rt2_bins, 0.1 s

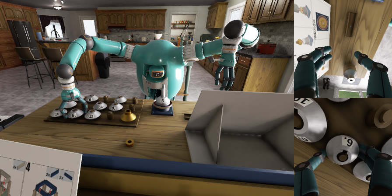R 608 -323 22, -1 1 -100, -84 54 1, 79, tips 0 -50 146, 12 46 147, -12 46 147. L 415 398 204, 0 -1 -100, -95 -30 0, 57, tips 0 37 146, 12 -37 147, -12 -37 147. Base. Camera 1119 260 423, -86 -28 -42, -31 95 0

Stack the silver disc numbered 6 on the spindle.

0 128 128 130 128 128 128 129 128 129 128 128 127 128 128 127 128 128 128 128 128 128 128 141 128 128 128 128 128 128 128 128 128 128 128 128
